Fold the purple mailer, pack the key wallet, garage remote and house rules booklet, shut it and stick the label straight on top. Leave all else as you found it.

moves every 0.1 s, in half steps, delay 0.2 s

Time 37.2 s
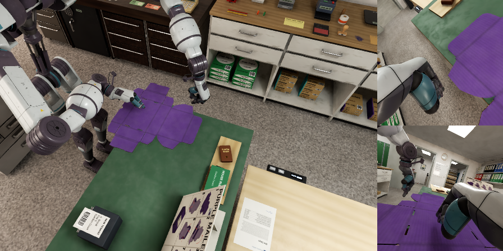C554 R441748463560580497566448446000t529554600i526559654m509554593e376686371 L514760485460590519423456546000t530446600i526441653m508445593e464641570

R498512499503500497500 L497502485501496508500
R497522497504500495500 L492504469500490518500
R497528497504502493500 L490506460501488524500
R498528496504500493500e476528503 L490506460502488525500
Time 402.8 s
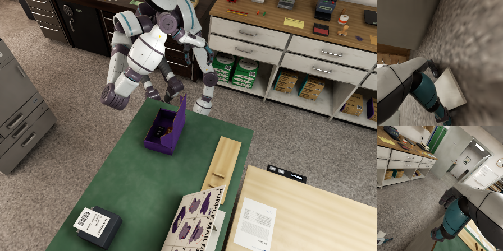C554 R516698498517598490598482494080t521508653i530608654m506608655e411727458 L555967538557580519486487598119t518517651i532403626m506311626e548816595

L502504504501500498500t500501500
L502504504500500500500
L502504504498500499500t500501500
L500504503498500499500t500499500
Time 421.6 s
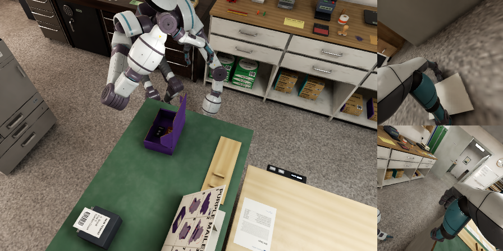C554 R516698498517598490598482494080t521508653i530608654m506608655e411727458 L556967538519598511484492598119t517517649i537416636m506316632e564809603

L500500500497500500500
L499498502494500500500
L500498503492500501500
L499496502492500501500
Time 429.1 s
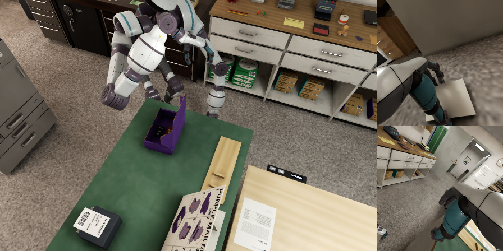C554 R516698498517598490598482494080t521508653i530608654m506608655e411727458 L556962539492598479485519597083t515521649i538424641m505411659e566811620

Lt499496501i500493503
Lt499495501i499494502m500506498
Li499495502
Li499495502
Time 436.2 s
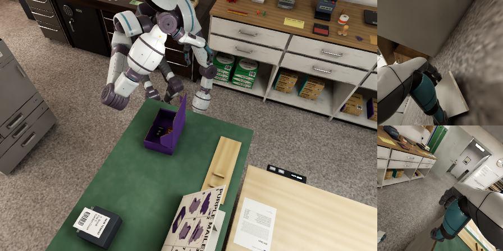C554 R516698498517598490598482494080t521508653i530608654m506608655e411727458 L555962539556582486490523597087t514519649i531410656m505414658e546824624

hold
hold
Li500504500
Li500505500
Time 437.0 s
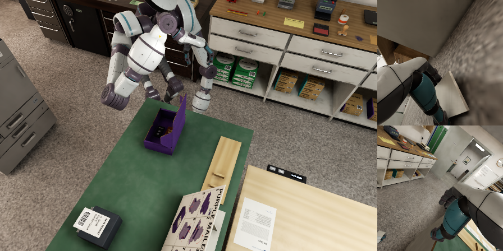C554 R516698498517598490598482494080t521508653i530608654m506608655e411727458 L555962539556582486490523597082t514519649i531422656m505414658e546824624

Li499507498
hold
hold
Lm500495500
hold
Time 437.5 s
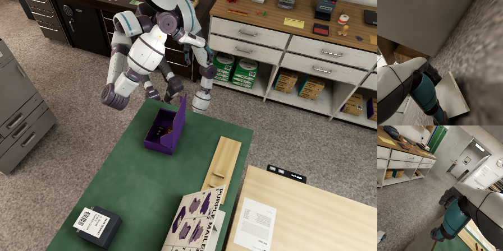C554 R516698498517598490598482494080t521508653i530608654m506608655e411727458 L555962539556582486490523597080t514520648i530426654m505415658e546824624

Lm501495500
Li500503500m500494500
Li500503499m500494500
Li500504499m499494501
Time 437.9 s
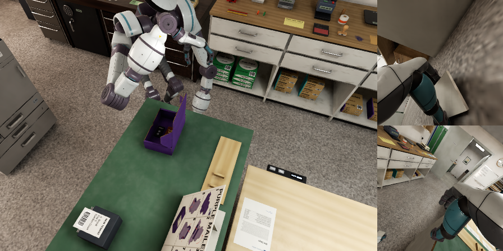C554 R516698498517598490598482494080t521508653i530608654m506608655e411727458 L555962539556582486490523597079t514519649i530429654m505411658e546824625

Lm500493501
Lt503499501m500495500
Lm500497500
Li500502500
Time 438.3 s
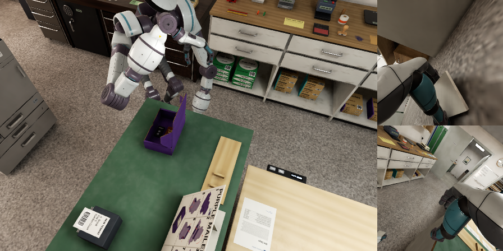C554 R516698498517598490598482494080t521508653i530608654m506608655e411727458 L555962539556582486490523597082t514519649i530432653m505403659e546824625

hold
hold
L504502498499504510500t503499500i500502499
L507500498499510520500t503500500
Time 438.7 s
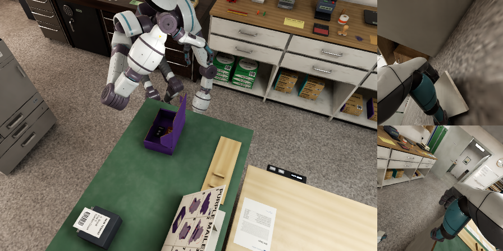C554 R516698498517598490598482494080t521508653i530608654m506608655e411727458 L555962539556582486490523597083t514520649i530433653m505400659e546824625

L510500501499512526500t504500500i500501500
L510500501499512526500t502497501i500504499
L510500501499512526500
L510502501499514526500
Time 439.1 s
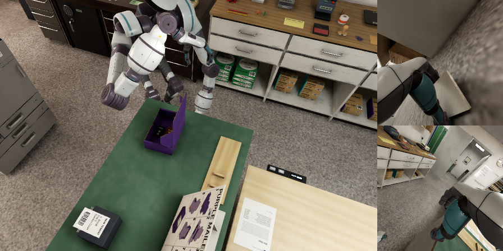C554 R516698498517598490598482494080t521508653i530608654m506608655e411727458 L555962539546587484492521597084t515521648i530434653m505400659e552821626

L511502499499514526500
L508502499499514526500t500497501i500503499
L510500501499512526500i500503499
L511500499499512526500i500503499
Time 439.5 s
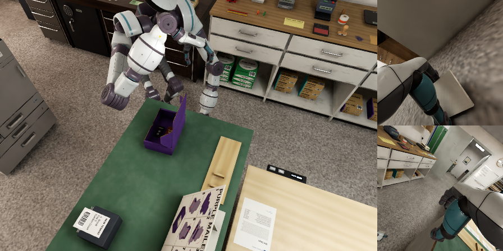C554 R516698498517598490598482494080t521508653i530608654m506608655e411727458 L555962539529594483497519598081t516520648i530438652m505400659e559817627

L508500499501514527500
L510500501501514524500
L507500501500508516500
hold
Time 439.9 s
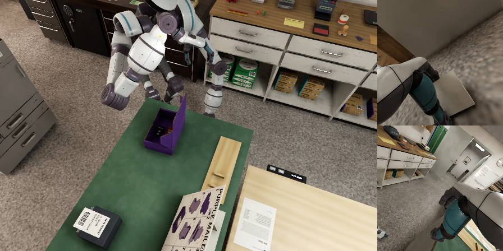C554 R516698498517598490598482494080t521508653i530608654m506608655e411727458 L556962538510598482502518598079t516519649i530441651m505400659e565813623

L500502500
hold
Lm500502499
Lm500508499
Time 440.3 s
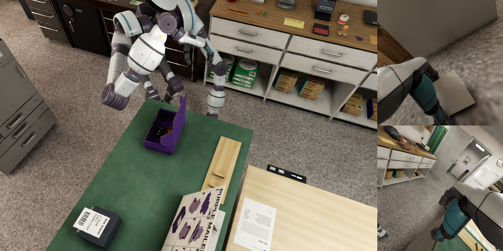C554 R516698498517598490598482494080t521508653i530608654m506608655e411727458 L556962539503598482504517598078t516519649i530441651m505400659e566811620

Lm499508498
Lm500508498
Lm500508498
Lm500507499
Lm500506499
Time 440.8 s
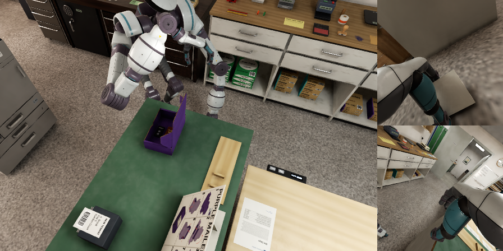C554 R516698498517598490598482494080t521508653i530608654m506608655e411727458 L556962539503598483504517598074t516519649i530441651m505408657e566811620

Lm500506499
Lm500506499
Lm500506499
Lm501506499
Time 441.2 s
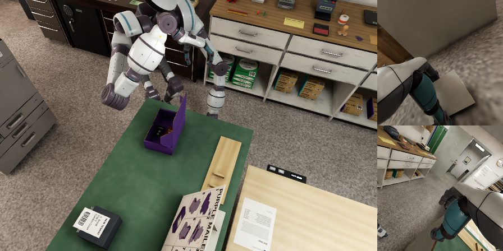C554 R516698498517598490598482494080t521508653i530608654m506608655e411727458 L556962539503598483504517598070t516519649i530441651m505416655e566811620

Lm501506499
Lm501506499
Lm500504500
Lm500506498
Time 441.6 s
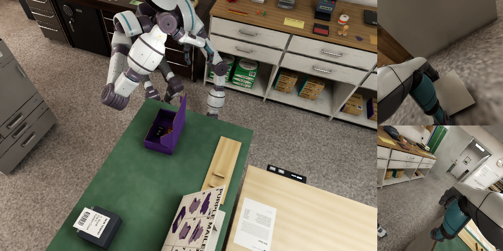C554 R516698498517598490598482494080t521508653i530608654m506608655e411727458 L556962538503598483504517598066t516519649i530441651m506424654e566811620

Lm500506498
Lm500506497
Lm500506498
hold
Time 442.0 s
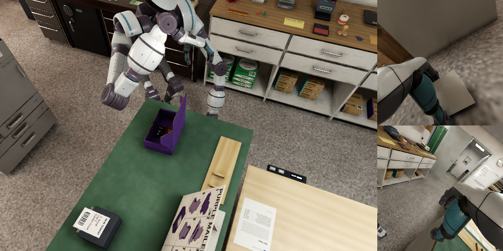C554 R516698498517598490598482494080t521508653i530608654m506608655e411727458 L556962538503598483504517598063t516519649i530441651m506431652e566811620

hold
hold
hold
hold
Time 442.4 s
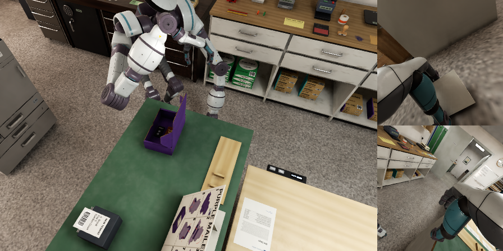C554 R516698498517598490598482494080t521508653i530608654m506608655e411727458 L556962538503598483504517598060t516519649i530441651m506437650e566811620

L500496500
L500492500
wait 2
Li500501500
hold
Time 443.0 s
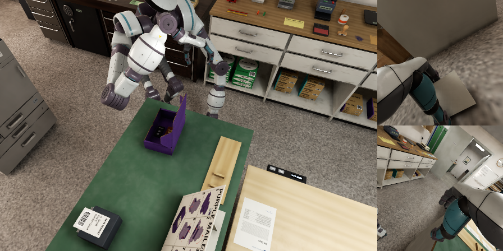C554 R516698498517598490598482494080t521508653i530608654m506608655e411727458 L556961538503598482504518598059t516518649i530441651m506437650e567811621

Lt501493502
Lt502488504
Lt501488504
Lt499487503
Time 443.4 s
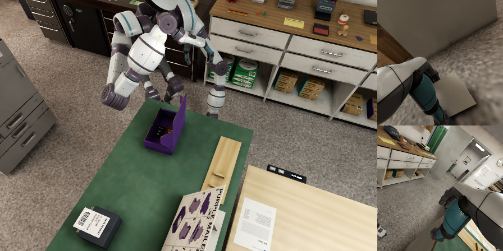C554 R516698498517598490598482494080t521508653i530608654m506608655e411727458 L556961538503598482504518598056t516515650i530441651m506437650e567811621

L500500500t497487502
Lt497487502
Lt499487502
Lt500487501
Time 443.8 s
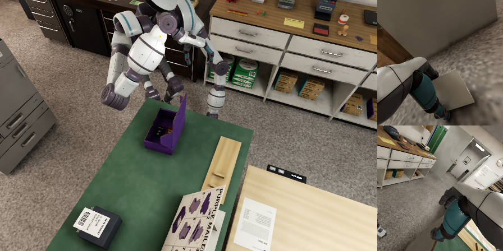C554 R516698498517598490598482494080t521508653i530608654m506608655e411727458 L556961539503598482504518598041t515501653i530442651m506437650e567811621

Lt501487501
Lt502486501
Lt502486500
Lt502485500
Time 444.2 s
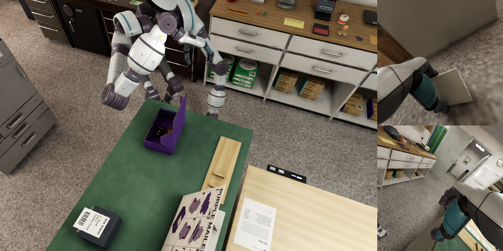C554 R516698498517598490598482494080t521508653i530608654m506608655e411727458 L556961539503598482504518598028t514487655i530442651m506437650e567811621

Lt503484499
Lt500484498i500494503
Lt501484497i500492503
Lt501484496i499492503
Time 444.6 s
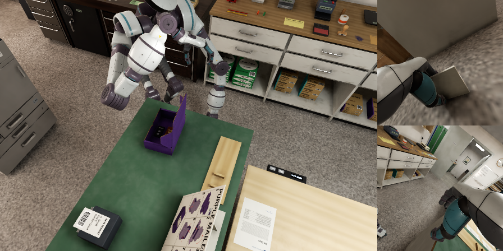C554 R516698498517598490598482494080t521508653i530608654m506608655e411727458 L556961539503598482504518598011t517470655i530442651m506437650e567811621

Lt503485496i499493502
Lt503485496i499493502
Lt504485495i500494501m500504498
Lt504486495i500499500m501506497
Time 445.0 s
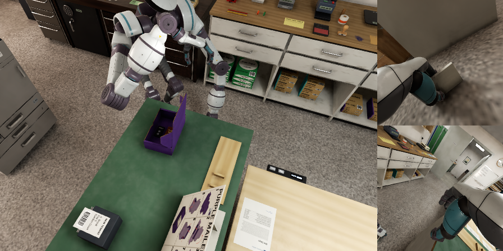C554 R516698498517598490598482494080t521508653i530608654m506608655e411727458 L556961539503598482504518598005t518458653i529430655m506435651e567811621

Lt503486495i501505499m501507496
Lt502488496i501508498
hold
hold
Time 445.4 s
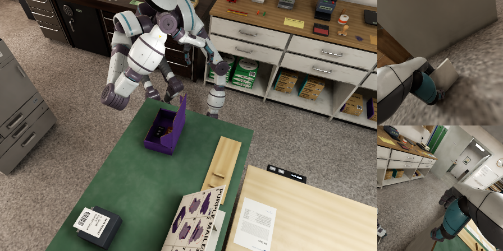C554 R516698498517598490598482494080t521508653i530608654m506608655e411727458 L556961538503598482504518598004t522453651i530425656m506434652e567811621

Lt500505500i500499500m500505498
Lt501504499m500506498
Lm500506497
Lt501503498m500505497
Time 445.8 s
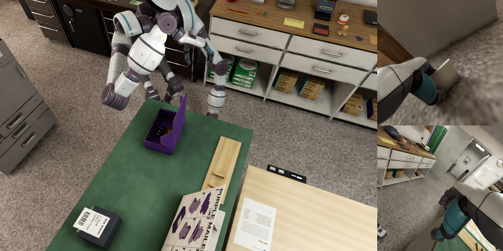C554 R516698498517598490598482494080t521508653i530608654m506608655e411727458 L556961538503598482504518598006t522457652i531426656m506435651e567811621

Lt500505499m500503498
Lt499507500m500501499
hold
Lt500499501m500495503
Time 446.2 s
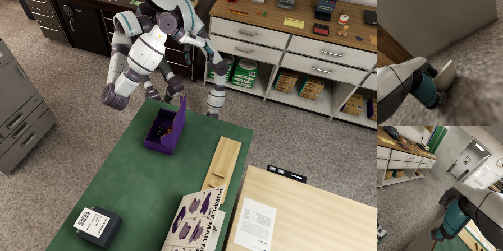C554 R516698498517598490598482494080t521508653i530608654m506608655e411727458 L556961539503598482504518598010t523463650i531425656m506440648e567811621

Lm500496503
Lt500499501m500497502
hold
hold
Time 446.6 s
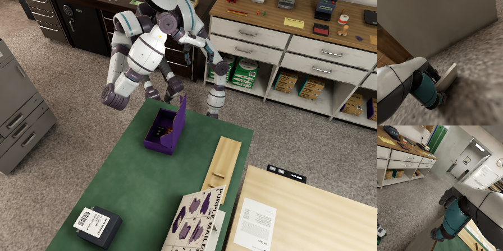C554 R516698498517598490598482494080t521508653i530608654m506608655e411727458 L556961538503598482504518598013t523464651i531425656m506436651e567811621

L497492500
L496486499
L494480498t500499500
L491478495
L490476497
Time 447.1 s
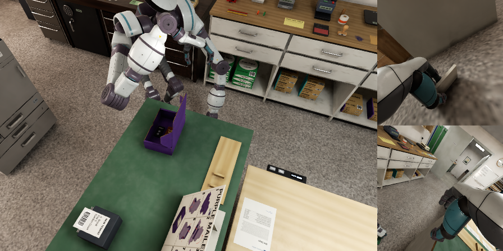C554 R516698498517598490598482494080t521508653i530608654m506608655e411727458 L556960539503598482504518598014t522465652i531425656m506436651e568810622

L491474498
L493474496
L493476496
hold
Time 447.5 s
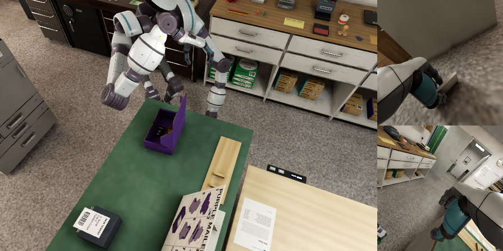C554 R516698498517598490598482494080t521508653i530608654m506608655e411727458 L554955538503598482504518598014t522464652i531425656m506436651e571808627

L497494500
hold
hold
Lt500496502i499505499m500496503
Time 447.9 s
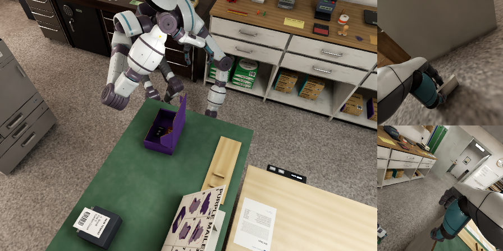C554 R516698498517598490598482494080t521508653i530608654m506608655e411727458 L553952537503598482504518598014t522464652i531425656m506436651e573807629

Lt501490499i499510497
Lt501486497m500496503
Lt502482495
Lt502481493i500507497
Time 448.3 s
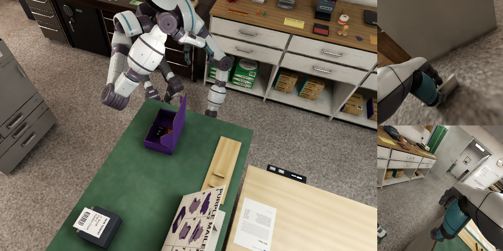C554 R516698498517598490598482494080t521508653i530608654m506608655e411727458 L553952538503598482504518598008t523460653i530431655m506433654e573807629

Lt502481493i500509496
Lt502482492i500510496
Lm501505498
Lm501508497
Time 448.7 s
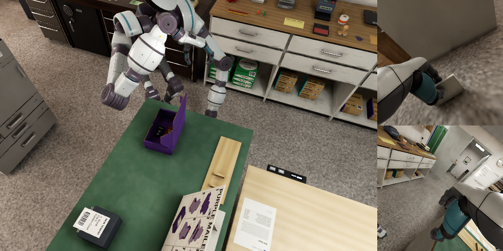C554 R516698498517598490598482494080t521508653i530608654m506608655e411727458 L553952538503598482504518598003t523452651i530430655m505429655e573807629

Lt502484494i500509497
hold
hold
hold
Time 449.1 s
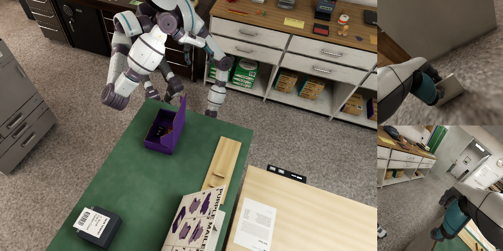C554 R516698498517598490598482494080t521508653i530608654m506608655e411727458 L553952538503598482504518598003t523452650i531429655m506429656e573807629

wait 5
L498490499e510492498
L498480499
L500466500
L499456502
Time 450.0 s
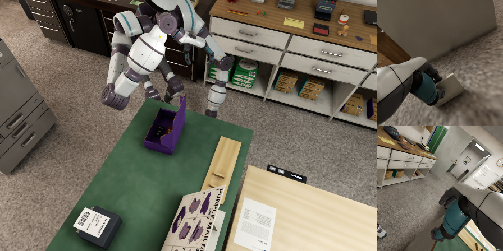C554 R516698498517598490598482494080t521508653i530608654m506608655e411727458 L553951537503598482504518598003t523452650i531429655m506429656e574806629

L498440499
L498428499e549452513
L498418499e556440508
L497418497
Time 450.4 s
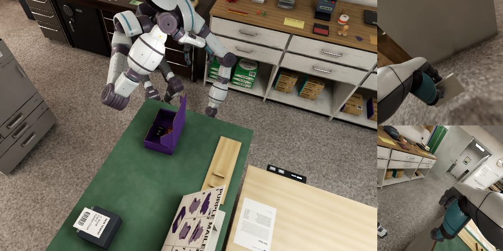C554 R516698498517598490598482494080t521508653i530608654m506608655e411727458 L553940537503598482504518598003t523452650i531429655m506429656e580801633

L497448500
L497480500
hold
hold
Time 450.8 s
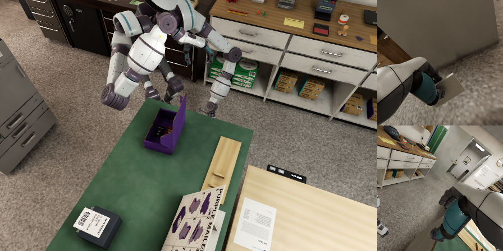C554 R516698498517598490598482494080t521508653i530608654m506608655e411727458 L552927537503598482504518598002t523452650i531429655m506429656e590790635

hold
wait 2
L501496498e498500506
R500502500 L501494498e491502516
L501490498e488504524
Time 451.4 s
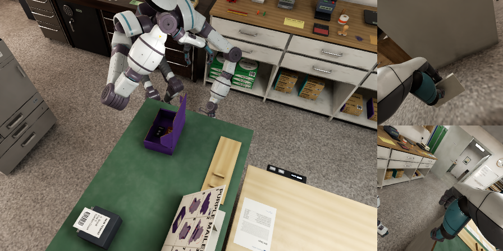C554 R516698498517598490598482494080t521508653i530608654m506608655e411727458 L552927537503598482505518598002t523452650i531429655m506429656e590790635

Re493498505 L499488502e485502527
L500484500e485498527
Re490494505 L500482500e485494524
Re488494505 L500480500e485492521
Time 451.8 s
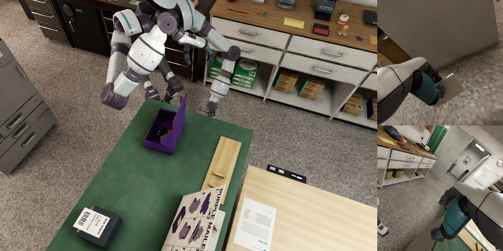C554 R516698498517598490598482494080t521508653i530608654m506608655e410727459 L552925537503598482505518598002t523452650i531429655m506429656e588790639

R500502500e486492507 L501476498e486488520
Re485492508 L500474500e485486521
Re485492508 L498472499e483484520
Re484490510 L498470499e484480518
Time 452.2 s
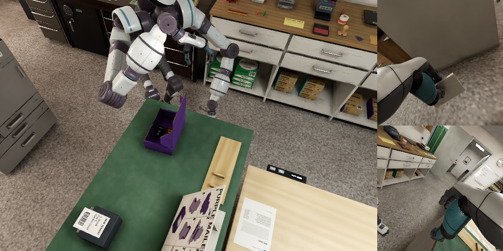C554 R516698498517598490598482494080t521508653i530608654m506608655e408725460 L553920537503598482505518598002t523452650i531429655m506429656e585788643

Re482490511 L500468500e486478517
Re481488510 L503464500e486474517
Re480488512 L500462500e487472515
Re480488512 L500462500e486470514
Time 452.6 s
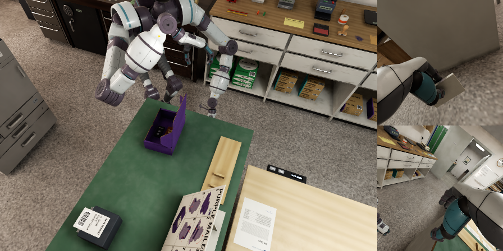C554 R516698498517598490598482494080t521508653i530608654m506608655e405723462 L553914537503598482505518598002t523452650i531429655m506429656e582784647

R500502500e478486513 L500460500e487470512
Re478486513 L501458498e487466512
Re478484513 L500456500e488464511
Re477484515 L500454500e490464512
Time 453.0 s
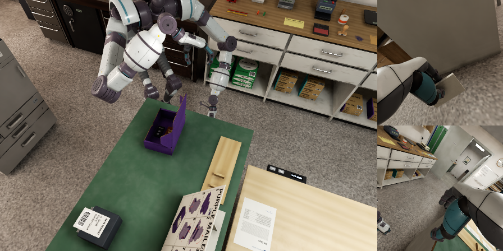C554 R516698498517598490598482494080t521508653i530608654m506608655e401720465 L553906537503598482505518598002t523452650i531429655m506429656e579778650

Re478484513 L499454502e491462511
R500502500e478482513 L500454500e492462509
R500502500e478482513 L500454500e495460509
Re478482513 L500452500e496460507
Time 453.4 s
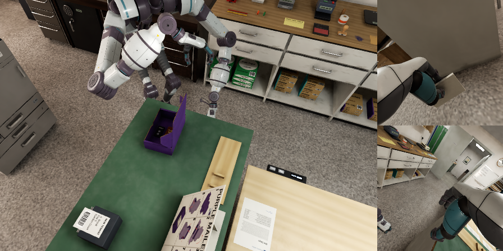C554 R516698498517598490598482494080t521508653i530608654m506608655e396717467 L553896537503598482504518598002t523452650i531429655m506429656e577770652

Re480482514 L501450498e498458509
Re480480514 L501450498e498458509
Re480480514 L500452500e496460507
Re480480514 L500456500e495460506
